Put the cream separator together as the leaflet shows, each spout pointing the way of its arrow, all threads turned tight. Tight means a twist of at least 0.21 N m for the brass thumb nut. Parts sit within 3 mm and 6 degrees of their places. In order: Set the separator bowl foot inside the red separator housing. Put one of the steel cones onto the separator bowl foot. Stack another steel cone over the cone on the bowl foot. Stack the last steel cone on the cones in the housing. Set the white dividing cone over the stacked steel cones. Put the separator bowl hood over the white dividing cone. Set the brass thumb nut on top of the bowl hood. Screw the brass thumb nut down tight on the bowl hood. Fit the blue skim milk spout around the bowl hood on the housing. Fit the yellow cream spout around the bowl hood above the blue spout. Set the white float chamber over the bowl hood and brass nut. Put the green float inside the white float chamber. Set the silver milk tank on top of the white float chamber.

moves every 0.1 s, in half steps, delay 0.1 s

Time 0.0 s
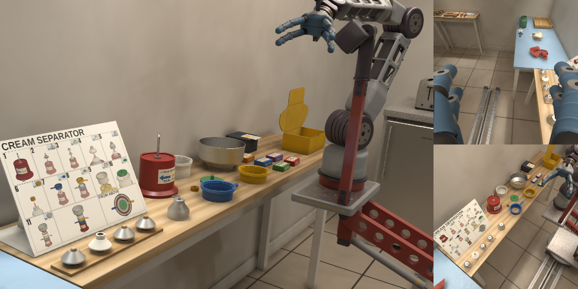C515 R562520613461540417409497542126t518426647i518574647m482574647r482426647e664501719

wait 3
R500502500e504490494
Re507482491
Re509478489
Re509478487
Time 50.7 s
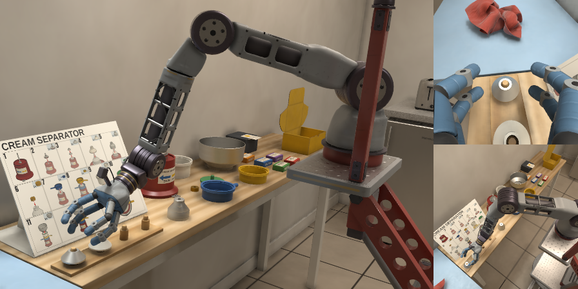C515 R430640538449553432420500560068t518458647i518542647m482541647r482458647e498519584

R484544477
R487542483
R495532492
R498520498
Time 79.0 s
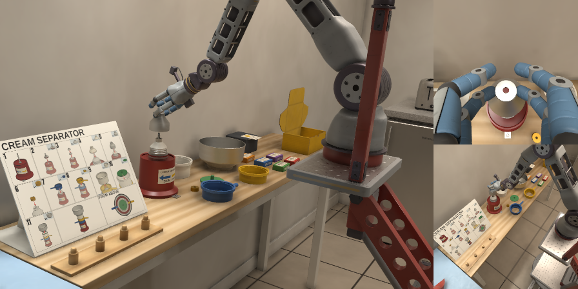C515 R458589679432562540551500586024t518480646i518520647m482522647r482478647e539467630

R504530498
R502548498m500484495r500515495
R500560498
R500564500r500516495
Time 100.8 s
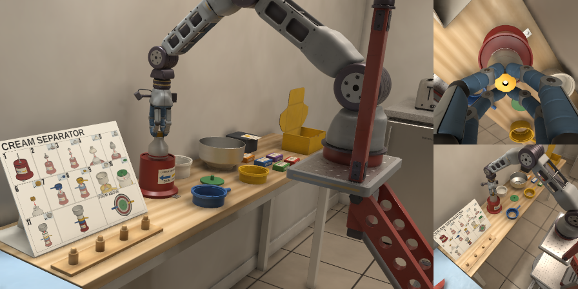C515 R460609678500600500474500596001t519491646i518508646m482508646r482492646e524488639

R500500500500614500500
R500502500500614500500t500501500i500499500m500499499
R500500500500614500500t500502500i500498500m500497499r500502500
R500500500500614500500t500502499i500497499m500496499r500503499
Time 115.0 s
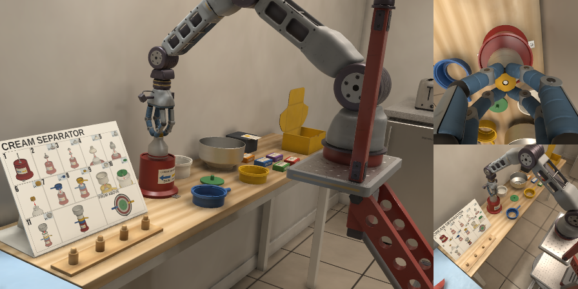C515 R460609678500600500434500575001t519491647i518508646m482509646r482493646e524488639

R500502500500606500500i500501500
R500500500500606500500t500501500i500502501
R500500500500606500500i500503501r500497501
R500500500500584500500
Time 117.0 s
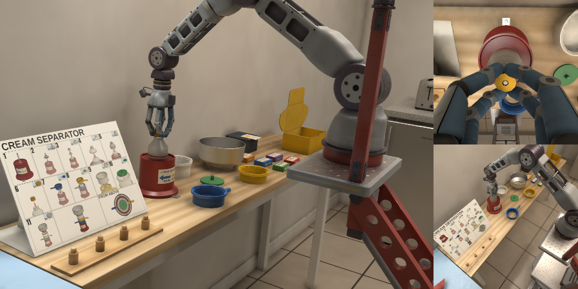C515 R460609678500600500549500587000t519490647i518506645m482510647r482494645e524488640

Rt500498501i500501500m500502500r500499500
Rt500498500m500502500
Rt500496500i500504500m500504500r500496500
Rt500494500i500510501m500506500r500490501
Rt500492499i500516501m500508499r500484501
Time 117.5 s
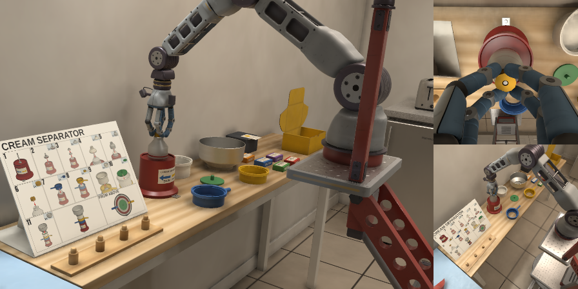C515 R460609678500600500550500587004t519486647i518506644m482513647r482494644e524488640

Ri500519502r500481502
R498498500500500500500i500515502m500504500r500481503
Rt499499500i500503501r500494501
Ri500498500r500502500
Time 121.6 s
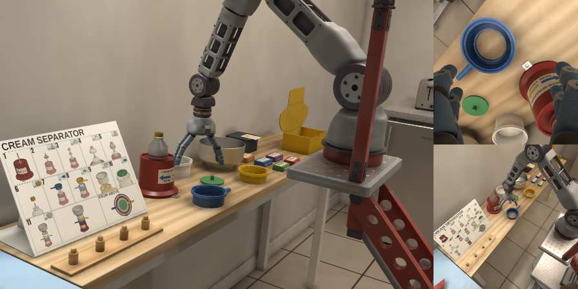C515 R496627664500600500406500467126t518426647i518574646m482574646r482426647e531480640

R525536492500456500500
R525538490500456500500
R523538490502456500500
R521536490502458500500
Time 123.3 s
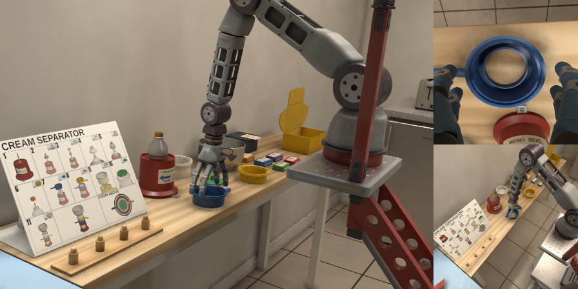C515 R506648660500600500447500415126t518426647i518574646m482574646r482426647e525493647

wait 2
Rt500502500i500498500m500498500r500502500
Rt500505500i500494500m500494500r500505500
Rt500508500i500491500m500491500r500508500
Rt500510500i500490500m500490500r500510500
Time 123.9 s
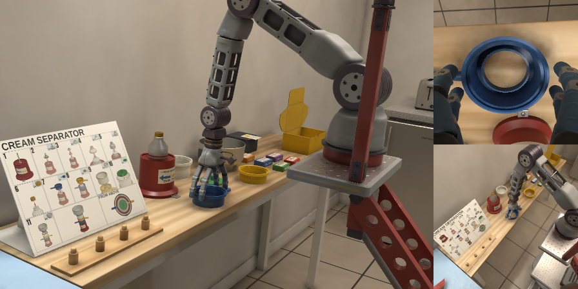C515 R506650660500600500446500416126t518428647i518572647m482572647r482428647e524495647

Rt500503500i500495500m500495500r500504500
Rt500501500i500497500m500496500r500504500
Rt500498501i500496501m500496501r500503501
Rt500504502i500489502m500489502r500510502
Rt500509502i500483502m500483502r500517502
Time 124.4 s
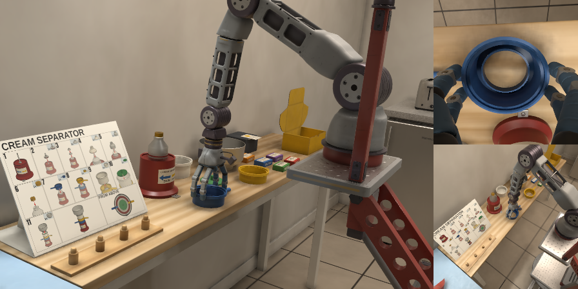C515 R506650660500600500446500416113t518435647i518563647m482563646r482436647e524495647

Ri500483502m500483502
Rr500518502
Rr500518503
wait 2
R500484502500514500500
R498466502500532500500
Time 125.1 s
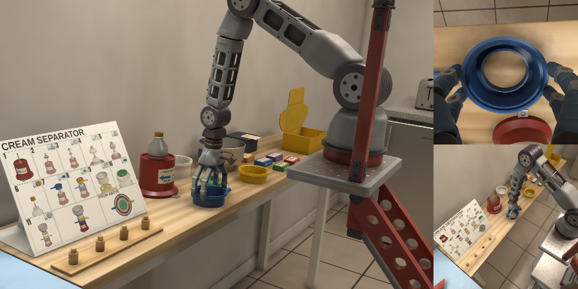C515 R506650660500600500446500416109t518436648i518561647m482561647r482436647e524495647

R496446502500550500500
R492436503500562500500
R486430505500568500500
R479430506498570500500
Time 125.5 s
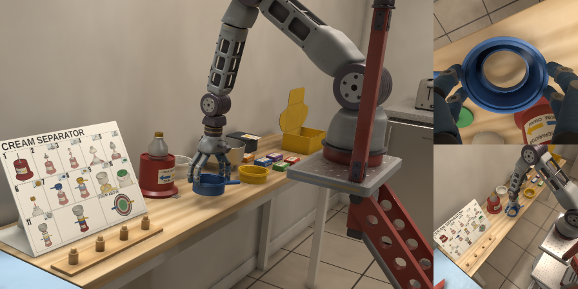C515 R505638660500600500418500443109t518436648i518561647m482561647r482436647e528487644

R473430508498570500500
R471430510500570500500
R467432509500570500500
R465432509500572500500
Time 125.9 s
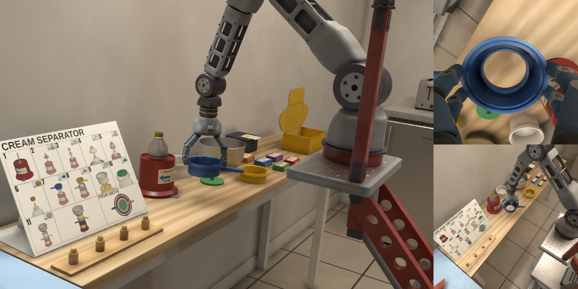C515 R499623662500600500400500491109t518436648i518561647m482561647r482436647e534477639

R465432509498572500500
R465432509498570500500
R465434511500570500500
R465436509500570500500
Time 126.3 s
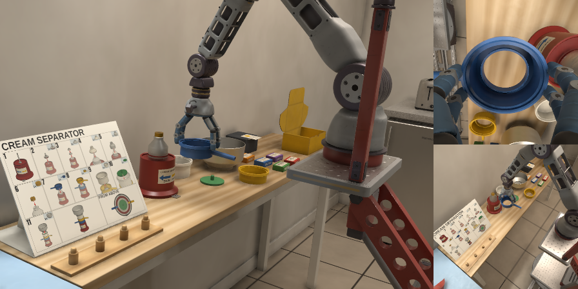C515 R492609664500600500409500542109t518436648i518561647m482561647r482436647e538470634

R463440511500570500500
R461446513500572500500
R459456515500572500500
R458466517498570500500
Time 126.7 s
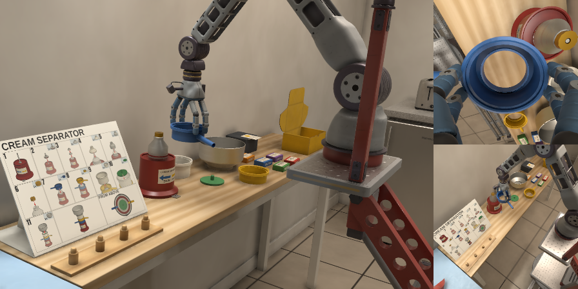C515 R484597667500600500443500582109t518436648i518561647m482561647r482436647e540466631

R456474520498570500500
R454482522500570500500
R452490524500570500500
R450498526500570500500
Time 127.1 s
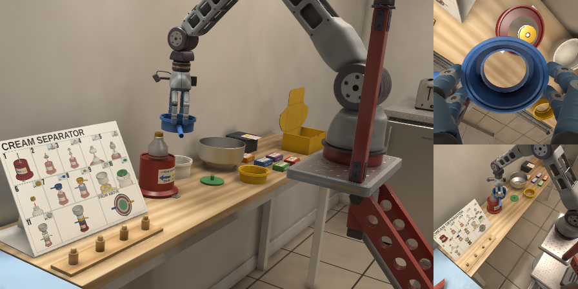C515 R474592671500600500490500600109t518436648i518561647m482561647r482436647e538469632

R447506528500570500500
R447512528500568500500
R456516524500556500500
R468514519502542502500
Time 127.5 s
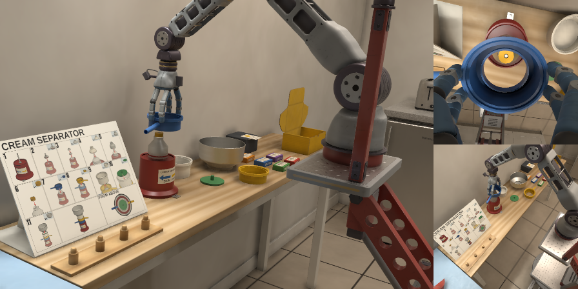C515 R463593677501600499540500592109t518436648i518561647m482561647r482436647e531477636

R483508511502522502500
hold
R500500500500500500500
hold
R500504500
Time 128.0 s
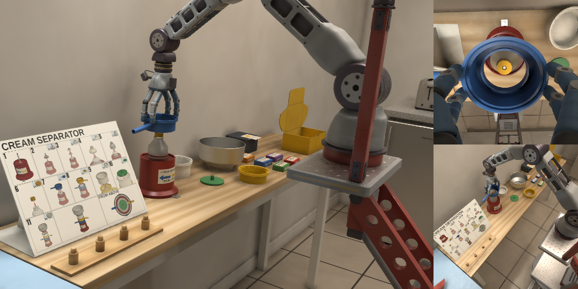C515 R460595679500600500552500585109t518436648i518561647m482561647r482436647e528481637

R500516498
R500534498
R500552498
R500564498
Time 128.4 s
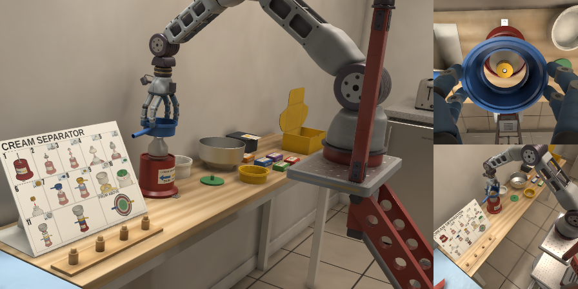C515 R460600678500600500552500585109t518436648i518561647m482561647r482436647e527483638

R500570500
R500568500
R500558500
R500546500
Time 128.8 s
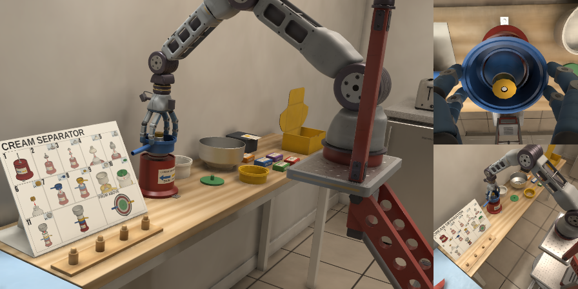C515 R460614678500600500552500585109t518436648i518561647m482561647r482436647e523490640

R500532500
R500522500
hold
R500502500
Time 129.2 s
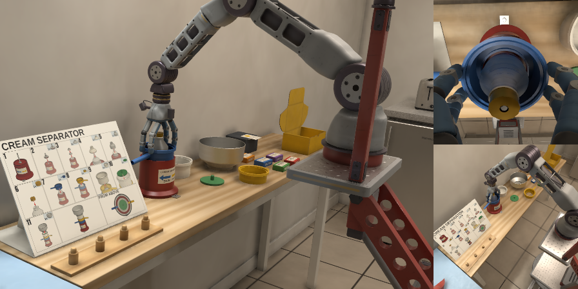C515 R460621678500600500552500585109t518436648i518561647m482561647r482436647e521495642

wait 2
Rt500504501i500492502m500492502r500509502
Rt500501500i500500501m500500501r500500501
Rt500499500i500501500m500501500r500499500
hold
Rt500499500i500501500m500501500r500499500
Rt500499500r500499500
Rt500495500i500505500m500505500r500495500
Rt500492500i500509500m500509500r500493500
Ri500509500m500509500
Rr500497500
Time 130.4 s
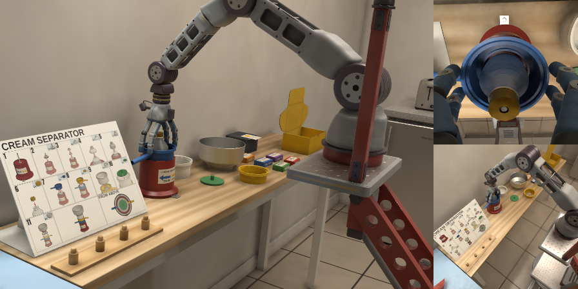C515 R460621678500600500552500585123t518429647i518568647m482568647r482429647e521495642

Ri500502500
Rt500500499
hold
hold
R508480497
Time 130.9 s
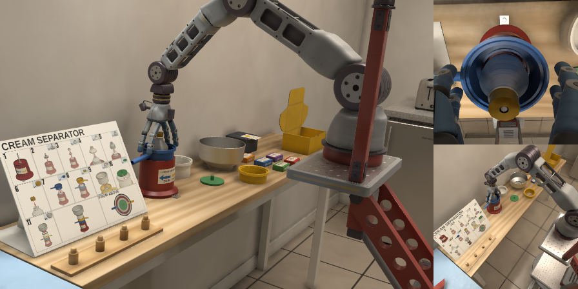C515 R460621678500600500552500585126t518426647i518574647m482574647r482426647e521495642

R519454492500502500500
R535428493502504502500
R548420500503504506500
R567426516507508511500
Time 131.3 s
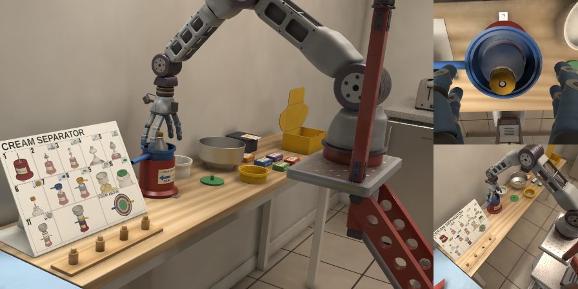C515 R464612677499600501553500585126t518426646i518574647m482574647r482426647e525487640

R579446535509514515500
R584478551513518517500
R585506561516518519500
R581528565518518520500
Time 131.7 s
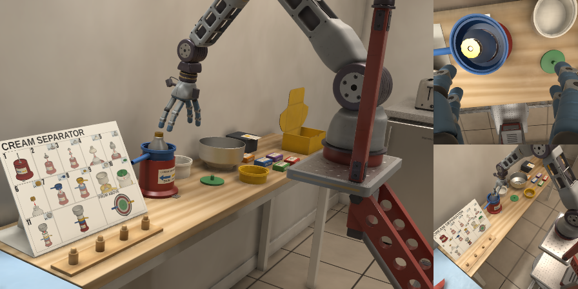C515 R479601684489599508561500580126t518426646i518574647m482574647r482426647e540471639

R579540565518520520500
R577546561518520520500
R579548559519518518500
R581548559521514518500
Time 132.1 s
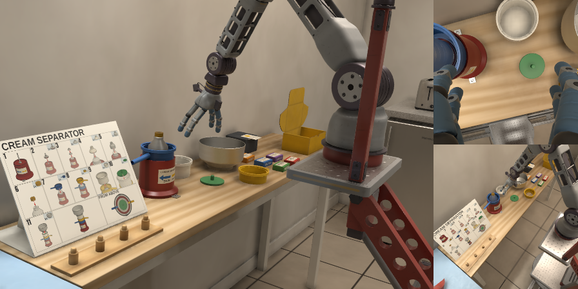C515 R496608698477594523571500570126t518426646i518574647m482574647r482426647e548470646

R583550557521506518500
R588550556521494518500
R588550552521484518500
R588550548520478520500
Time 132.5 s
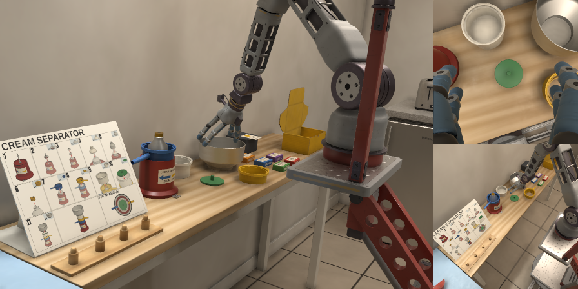C515 R513618710466586537574500567126t518426646i518574647m482574647r482426647e554476659

R589550544520478520500
R591552540518480520500
R593550538516480521500
R593550536516482523500
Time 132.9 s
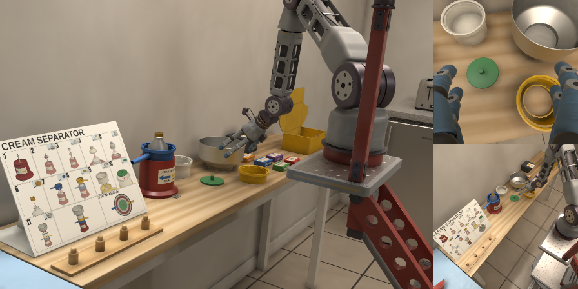C515 R531629719448575542562500578126t518426646i518574647m482574647r482426647e570488677

R592548530516484521500
R576542523513488517500
R557530517509490513500
R529516509
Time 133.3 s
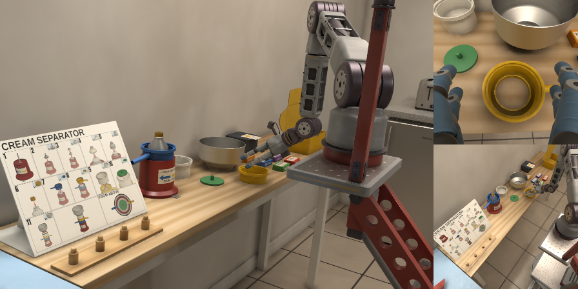C515 R549638725433561542553500585126t518426646i518574647m482574647r482426647e592505691

R510506503502498502500
hold
hold
R487504507
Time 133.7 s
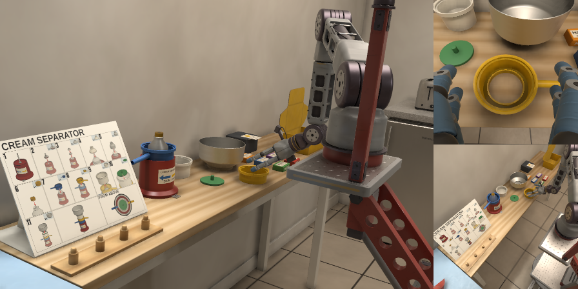C515 R553640726430558541550500586126t518426646i518574647m482574647r482426647e598509693

R477512512
R468520517
R468524517
R475526512
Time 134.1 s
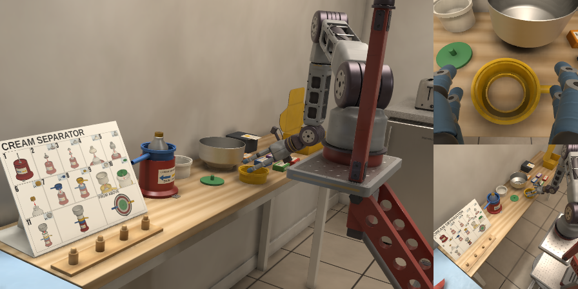C515 R549643729430558541550500586126t518426646i518574647m482574647r482426647e594512694

R488524505
R498516502
hold
hold
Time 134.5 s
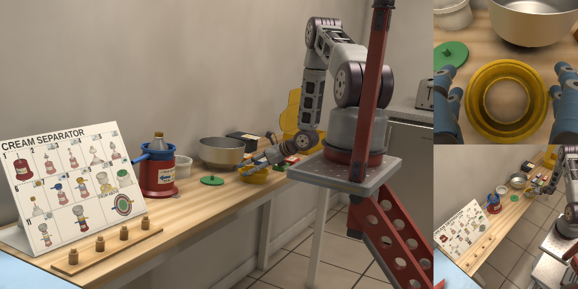C515 R546647730430558541550500586126t518426646i518574647m482574647r482426647e591516695

Rt500503501i500498500m500498500r500501500
Rt500506501i500495500m500495500r500505500
Rt500509500i500492500m500492500r500508500
Rt500506500i500497500m500497500r500503500
Rt500503501i500495502m500495502r500505502
Rt500505502i500490503m500489503r500511503
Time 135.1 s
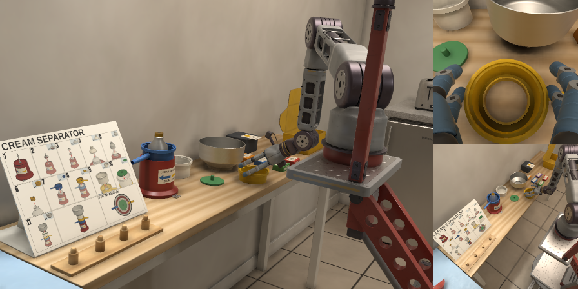C515 R546647730430558541551500586117t518434647i518567647m482568647r482432647e591516695

Rt500508503i500485504m500484504r500516504
Ri500487502m500485503r500515503
Rt500504501i500492501
Rt500502500
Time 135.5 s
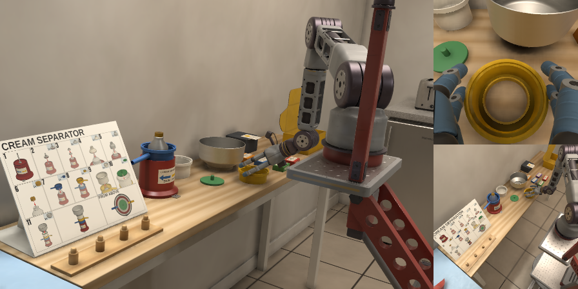C515 R546647730430558541551500586098t518441650i518555651m482566648r482434648e591516695

hold
hold
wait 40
R503482484500504500500
R507462466500508500500
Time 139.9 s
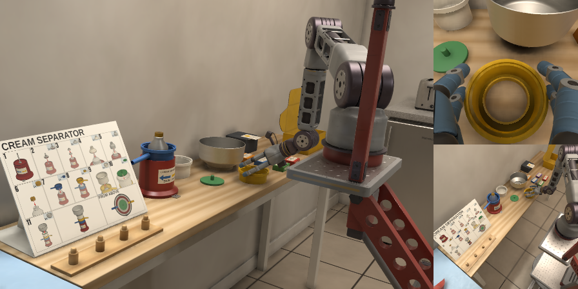C515 R546647730430558541551500586093t518443650i518552651m482566648r482434648e591516695

R496438450500508500500
R478424446500508500500
R450420454
R424428468
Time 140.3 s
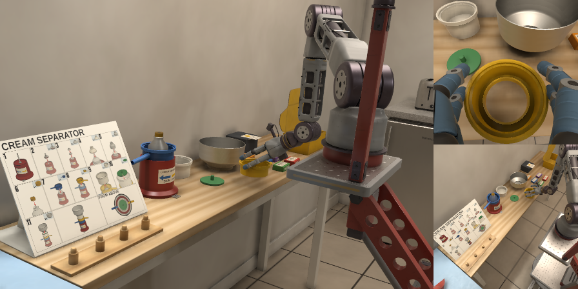C515 R545635721432558545556500583093t518443650i518552651m482566648r482434648e588504690

R408438476
R403444480500498502500
R404446478500496502500
R404446474500496500500
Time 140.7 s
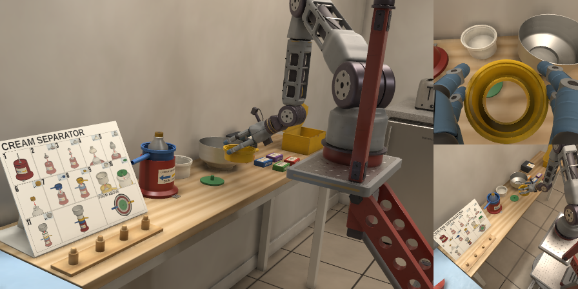C515 R527622716432558545556500583093t518443650i518552651m482566648r482434648e572491680

R406446470500496500500
R406448468500496500500
R407448464500496500500
R407448460500496500500
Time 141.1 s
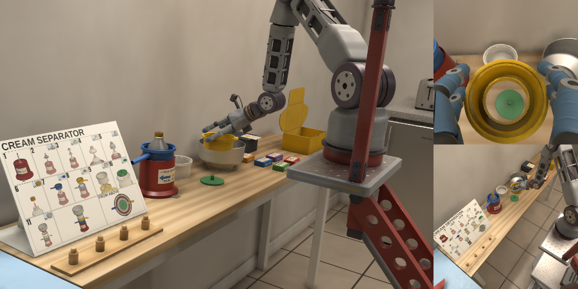C515 R507610710431558544553500585093t518443650i518552651m482566648r482434648e559481667

R409448456
R412448452500496502500
R412448448
R416450447500496500500
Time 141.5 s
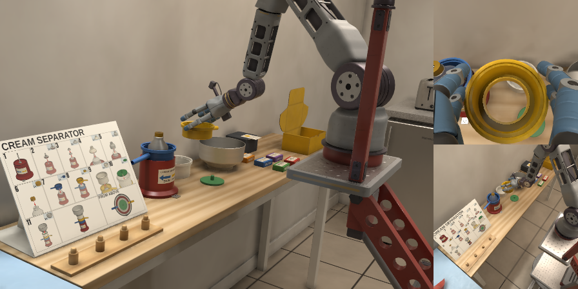C515 R487599700430558542551500586093t518443650i518552651m482566648r482434648e550473652

R417450443
R419452443500496500500
R419462437
R427480440500500500500
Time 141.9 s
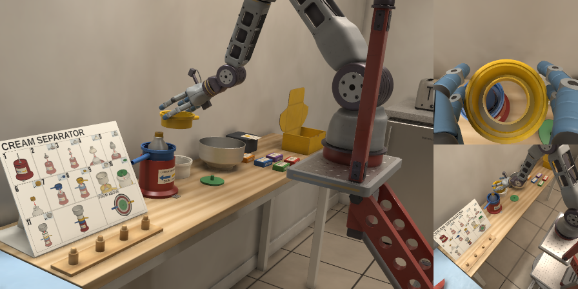C515 R469589689429558540549500587093t518443650i518552651m482566648r482434648e545467638

R450512456500504500500
R476536478500506500500
R493532493
hold
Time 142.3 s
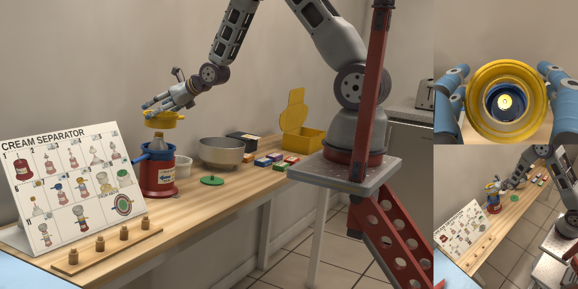C515 R458590679430558542551500586093t518443650i518552651m482566648r482434648e538468631

hold
hold
hold
R500514500
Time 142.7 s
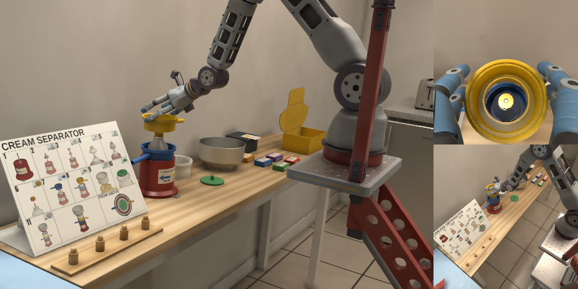C515 R458592679430558542552500586093t518443650i518552651m482566648r482434648e537469632

R498532500
R498550500
R500558498
R500554500
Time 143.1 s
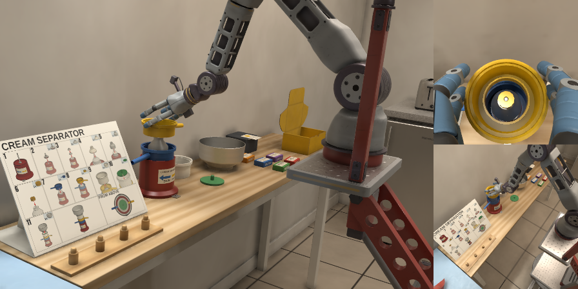C515 R458598679430558542552500586093t518443650i518552651m482566648r482434648e533474634

R500542500
R500528500
R500518500
R500510500
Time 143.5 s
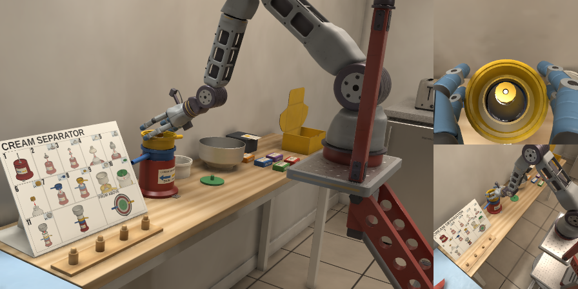C515 R458607679430558542552500586093t518443650i518552651m482566648r482434648e528481637

hold
hold
hold
R502500498
Rt500496499i500505499m500491502r500509502
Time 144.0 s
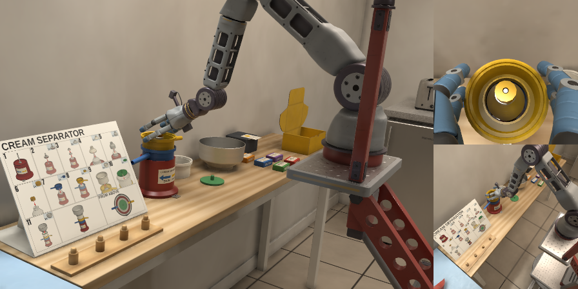C515 R458608679430558542552500586093t518443650i518552651m482566648r482434648e528482637

R502498498t500489498i500515498m500501501r500499501
R502498500t500486498i500521496m500507499r500493499
R502498498t500488497i500518496m500508498r500492498
Rt500493498i500510497
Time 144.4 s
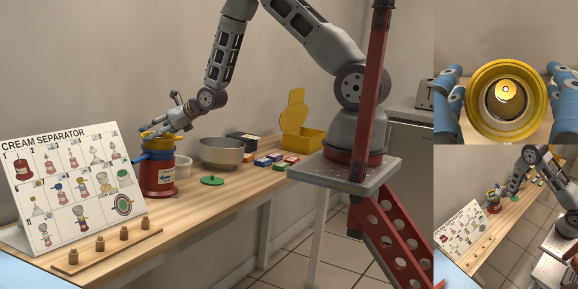C515 R459608679430558542552500586121t518431648i518568649m482570648r482430648e528481637

Rm500503499r500497499
Rr500499500
hold
hold
R510478495
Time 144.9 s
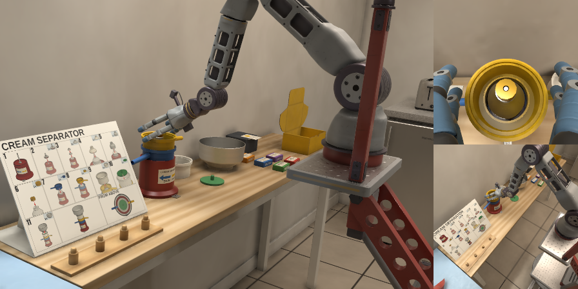C515 R459608679430558542552500586126t518426646i518574647m482575646r482425646e528481637

R521454490500498502500
R530428482
R534414479500496500500
R540404475502494500500
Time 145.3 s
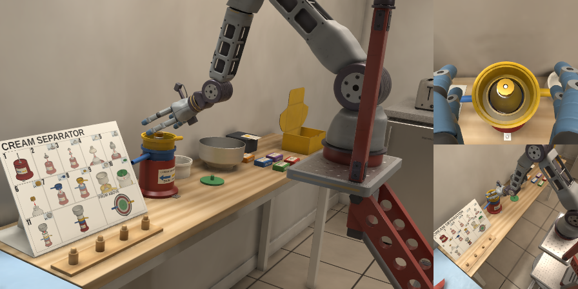C515 R462599677429558541551500586126t518426646i518574647m482574647r482426647e534474634

R542402477502494500500
R542402477500494502500
R546404482500496502500
R554422497500496502500
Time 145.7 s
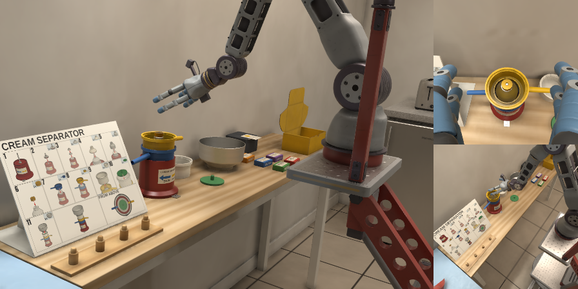C515 R471578671427557539547500588126t518426646i518574647m482574647r482426647e551457625

R561446513
R551502536502500502500
R536556551502502502500
R521590560500504500500
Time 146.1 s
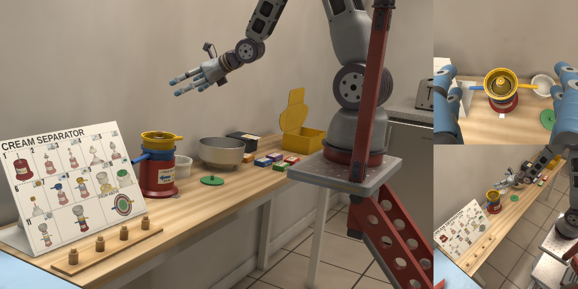C515 R482568674426555538546500589126t518426646i518574647m482574647r482426647e564450622

R517592558500506500500
R515594555502506500500
R517594556502506502500
R517592556502506502500
